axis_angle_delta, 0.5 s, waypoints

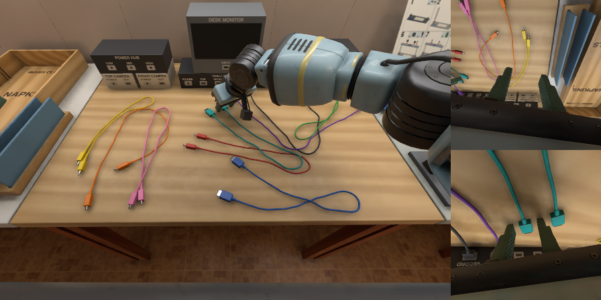R 702 2 18, 42 26 -87, -52 85 0, 37. L 461 389 236, 26 -7 -96, 26 97 0, 45. Base. Head 0 53. Camera 211 0 428, 60 0 -80, 0 -100 0

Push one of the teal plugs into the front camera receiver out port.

right position: 0.0 0.0 -0.2; rotation: 0.23 -0.96 -0.13 0.1; gripper: 0.0
left position: -0.1 0.0 -0.1
base: 0.0 0.0 0.0
head: 0.0 -0.1
